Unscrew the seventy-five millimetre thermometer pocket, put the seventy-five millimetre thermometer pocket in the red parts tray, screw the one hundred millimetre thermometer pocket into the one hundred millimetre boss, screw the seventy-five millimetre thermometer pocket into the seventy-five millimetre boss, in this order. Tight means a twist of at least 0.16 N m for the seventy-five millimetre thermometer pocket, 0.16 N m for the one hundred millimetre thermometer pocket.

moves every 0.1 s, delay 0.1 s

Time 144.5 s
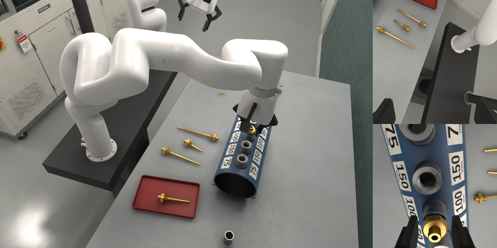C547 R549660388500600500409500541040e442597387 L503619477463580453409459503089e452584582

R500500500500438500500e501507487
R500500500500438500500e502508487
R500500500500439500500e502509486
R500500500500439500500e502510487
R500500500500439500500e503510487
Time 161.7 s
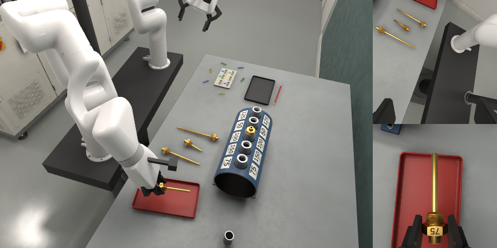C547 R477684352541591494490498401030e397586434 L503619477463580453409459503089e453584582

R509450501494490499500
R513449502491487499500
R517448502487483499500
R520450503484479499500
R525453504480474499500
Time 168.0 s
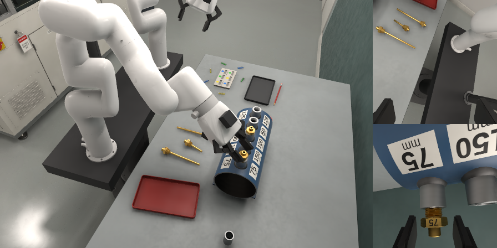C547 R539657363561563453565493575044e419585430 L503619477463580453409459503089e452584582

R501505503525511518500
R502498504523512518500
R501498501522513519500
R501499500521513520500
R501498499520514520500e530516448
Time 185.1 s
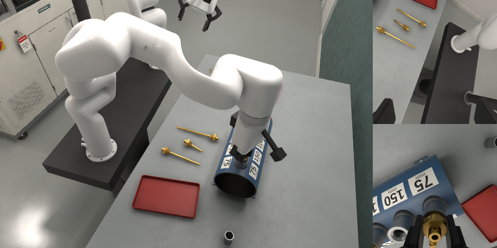C547 R539659363500600500418500443026e439591398 L503619477463580453409459503089e452584582

R499500499500562500500e499499501
R499500499500561500500e499499500
R499500499499561500500
R499500499499562500500
R499500499500561500500
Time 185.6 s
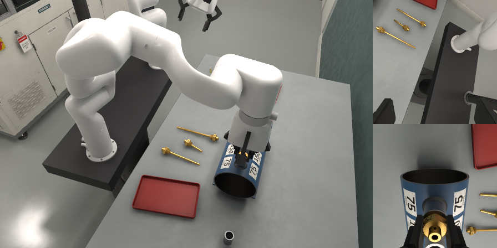C547 R539659363500600500412500547026e439591399 L503619477463580453409459503089e452584582

R499500499500561500500
R499500499500562500500
R499500499500558500500
R499500499500538500500
hold
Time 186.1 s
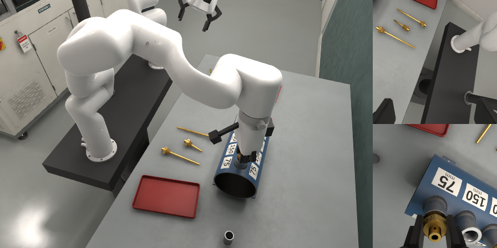C547 R539659363500600500495500600026e439591401 L503619477463580453409459503089e452584582

hold
hold
R499500499500500500514
hold
hold
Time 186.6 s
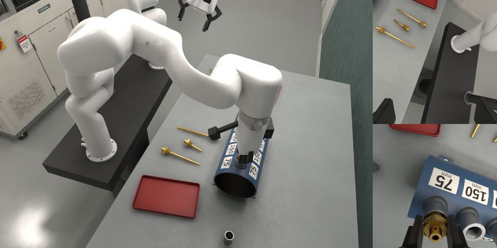C547 R539659362500600500502500600035e440591401 L503619477463580453409459503089e452584582

hold
R501500502500486500500
R500500501500463500500
R500500500500446500500
R500500500500439500500
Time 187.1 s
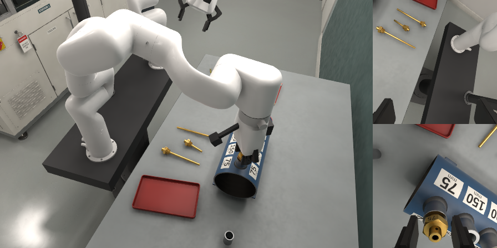C547 R539659362500600500469500595040e439591401 L503619477463580453409459503089e452584582

R500500500500439500500
R500500501500438500500
R500500499499439500500
R500501500500438500500
R500501501500439500500e497501493
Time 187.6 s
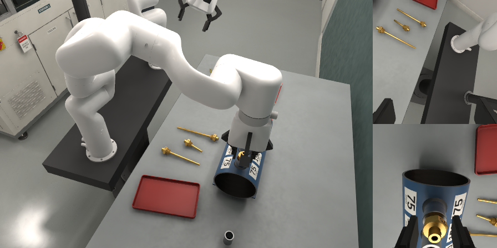C547 R539659362500600500401500517040e439591400 L503619477463580453409459503089e452584582

R500501499500439500500
R500500499500439500500
R500500501500438500500
R500499500500438500500
R499500499500439500500
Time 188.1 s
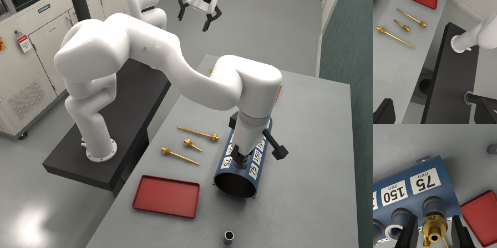C547 R539659362500600500440500420040e438591397 L503619477463580453409459503089e452584582

R500500500500439500500
R500500501500438500500
R501500500500438500500
R500501499500438500500
R500500500500438500500
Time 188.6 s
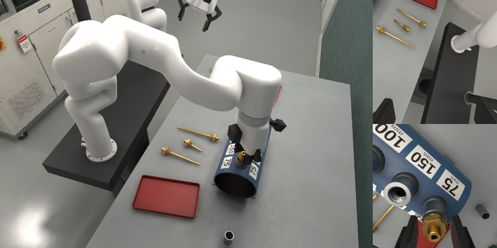C547 R539659362500600500543500410040e437591395 L503619477463580453409459503089e452584582

R500500501500439501500
R500500500500439501500
R500501499500439500500e497502491
R500500499500439500500
R500500500500439500500
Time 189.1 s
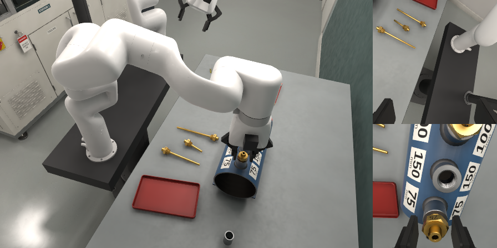C547 R539659362500600500600500497040e436592393 L503619477463580453409459503089e452584582

R500500501500452500500
R500500500500474500500
R500501500
hold
hold
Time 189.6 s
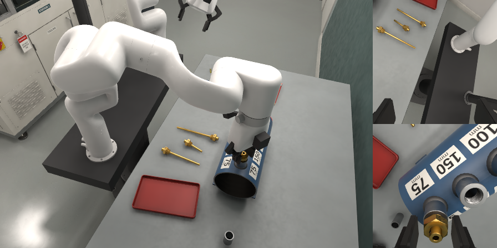C547 R539659362500600500587500550041e436593390 L503619477463580453409459503089e452584582

R500500500500500500460
hold
hold
hold
R499500499500505500500
R499500499500525500500
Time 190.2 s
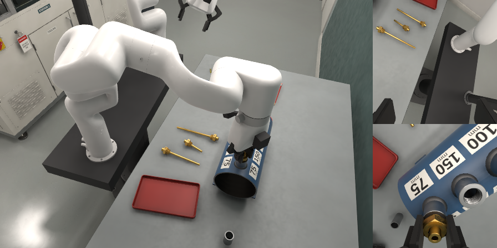C547 R539659362500600500587500550026e436593390 L503619477463580453409459503089e452584582

R499500499500546500500
R499500499500559500500
R499500499500562500500
R499500499500563500500
R499500499500562500500
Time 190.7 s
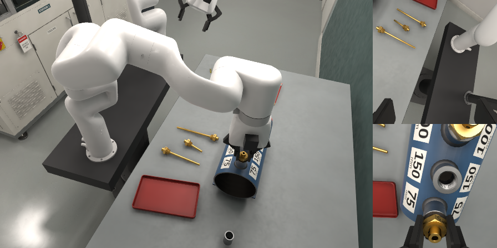C547 R539659362500600500597500476026e437592393 L503619477463580453409459503089e452584582

R499500499500562500500
R499500499500561500500
R499500499500561500500
R499500499500561500500
R499500499500562500500
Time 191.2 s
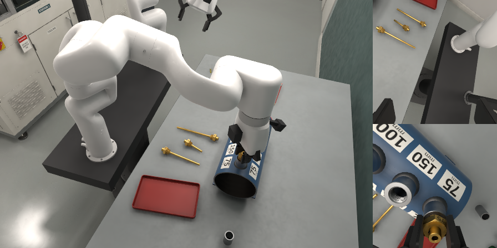C547 R539660363500600500524500403026e438592396 L503619477463580453409459503089e452584582

R499500499500562500500
R499500499500562500500
R499500499500562500500
R499500499500562500500e499499501
R499500499500561500500
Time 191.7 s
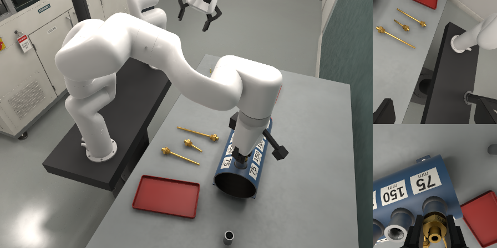C547 R539660363500600500424500434026e439591398 L503619477463580453409459503089e452584582

R499500499500561500500
R499500499500562500500
R499500499500561500500
R499500499499561500500
R499500499499561500500
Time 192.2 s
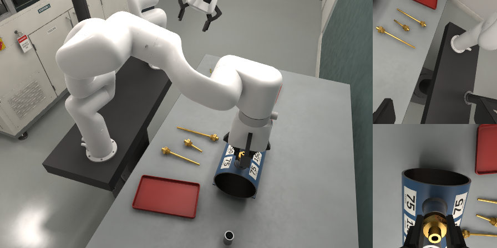C547 R539660363500600500407500537026e439591399 L503619477463580453409459503089e452584582

R499500499500562500500
R499500499500562500500
R499500499500558500500
R499500499500537500500
R499500499500515500500
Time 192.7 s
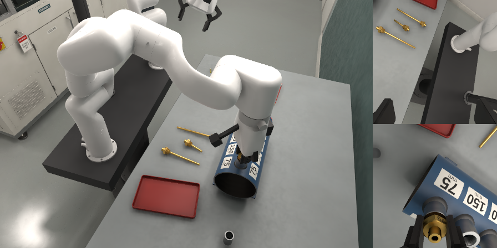C547 R539660363500600500488500599026e440591401 L503619477463580453409459503089e452584582

hold
hold
R499500499500500500514
hold
hold
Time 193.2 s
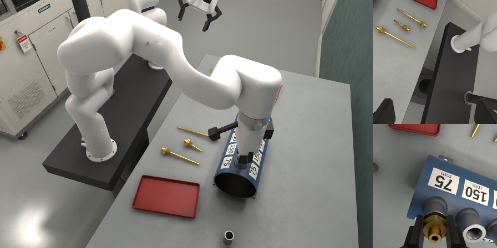C547 R539660363500600500501500600027e440591402 L503619477463580453409459503089e452584582

R501499500500499500500
R501499501500495500500
R500500501500475500500
R500501500500453500500
R500500500500442500500
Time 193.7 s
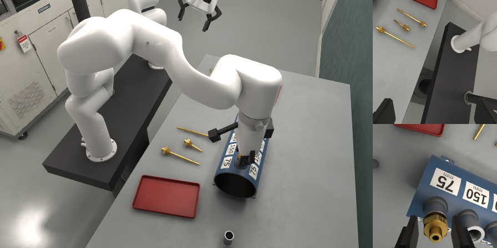C547 R539660362500600500488500599040e440591402 L503619477463580453409459503089e452584582

R500500500500440500500
R500500500500439500500e497500494
R500500500500438500500
R500500500500438500500
R500500501500439500500
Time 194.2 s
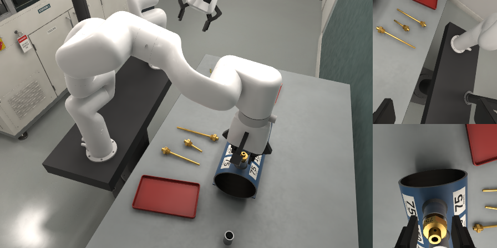C547 R539660362500600500407500537040e439591399 L503619477463580453409459503089e452584582

R500500500500440500500
R500501499500439500500
R500500500500438500500
R500500500500438500500
R500500500500439500500
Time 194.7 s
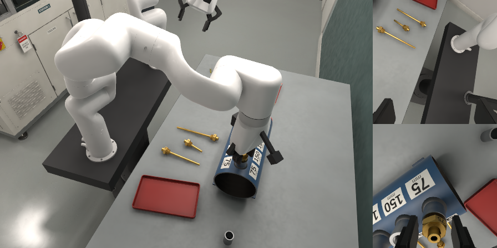C547 R539660362500600500424500435040e438591398 L503619477463580453409459503089e452584582

R500500500500439500500
R500500500500439500500
R500500500500438500500e498501493
R500500500500439500500e497501492
R499500499500440500500
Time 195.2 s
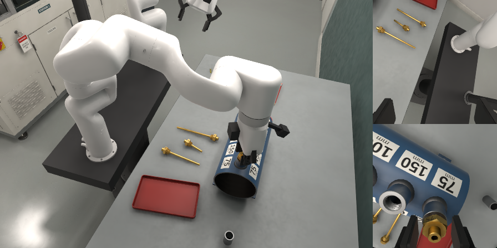C547 R539660363500600500523500403040e437592396 L503619477463580453409459503089e452584582

R500500501500439500500
R500501501500439501500
R500500499500438500500
R500500500500438500500
R500500499500438500500
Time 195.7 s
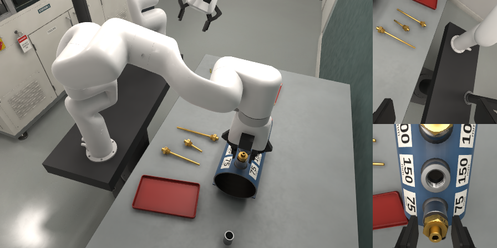C547 R539660362500600500597500474040e436592393 L503619477463580453409459503089e452584582

R500500501500443501500
R500500500500463500500
hold
R500500500500498500500
R500500500
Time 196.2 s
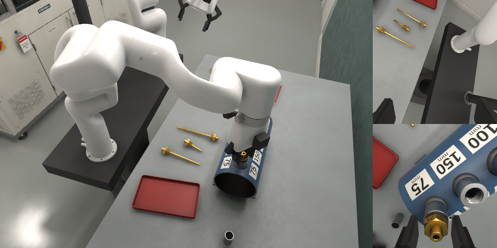C547 R539660362500600500587500549040e436592391 L503619477463580453409459503089e452584582

hold
R500501500500500500460
R500500500
R500500500
hold
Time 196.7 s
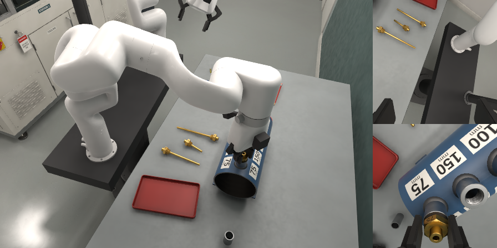C547 R539660362500600500587500550027e436592391 L503619477463580453409459503089e452584582

hold
hold
R499500499500513500500
R499500499500537500500
R499500499500555500500
R499500499500561500500
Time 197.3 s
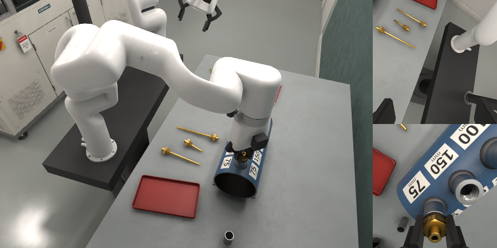C547 R539660362500600500596500529026e436592392 L503619477463580453409459503089e452584582

R499500499500561500500
R499500499500562500500
R499500499500562500500
R499500499500562500500e500500502
R499500499500561500500
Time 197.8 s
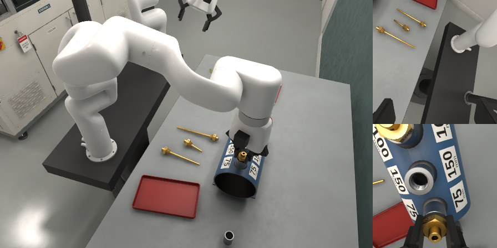C547 R539660362500600500570500429026e437592395 L503619477463580453409459503089e452584582

R499500499500561500500
R500500499500562500500
R500500499500562500500
R500500499500563499500
R499500499500562499500
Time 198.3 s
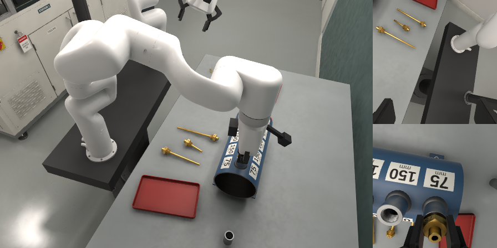C547 R539660363500600500470500405026e438592396 L503619477463580453409459503089e452584582

R499500499500562500500
R500500499500561500500
R500500499500563500500
R499500499500562500500
R499500499500562500500
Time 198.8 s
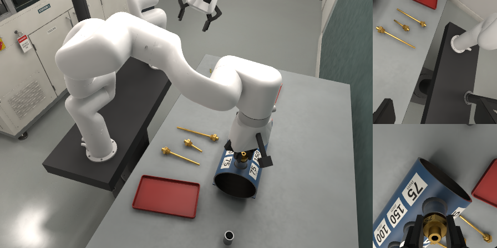C547 R539660363500600500401500484026e439591399 L503619477463580453409459503089e452584582

R499500499500562500500
R499500499500561500500
R499500499500561500500
R499500499500562500500
R499500499500563500500e500500500
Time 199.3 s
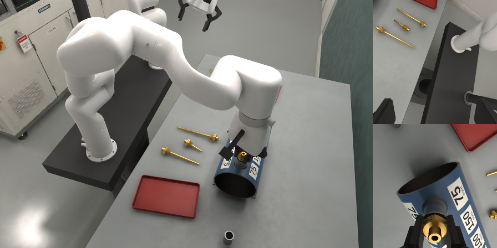C547 R539660363500600500439500579026e439591401 L503619477463580453409459503089e452584582

R499500499500548500500
R499500499500525500500
hold
R499499499500501500500
hold
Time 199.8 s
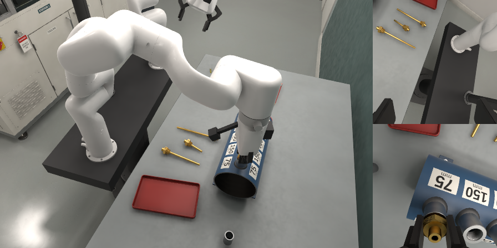C547 R539660363500600500502500600026e440591401 L503619477463580453409459503089e452584582

R499499499500500500514
hold
hold
hold
R501501501500495500500
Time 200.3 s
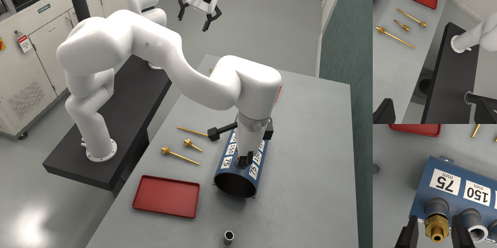C547 R539660362500600500502500600040e439591401 L503619477463580453409459503089e452584582

R500501500500475500500
R500500500500453500500
R500500500500442500500
R501499501500439500500
R500500500500439500500
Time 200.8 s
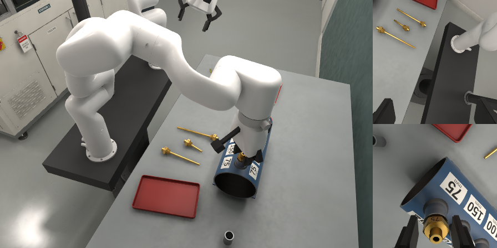C547 R539660362500600500450500587040e439591400 L503619477463580453409459503089e452584582

R500500500500439500500
R500500500500439500500
R500501501500438500500
R499500499500439500500
R500500500500439500500
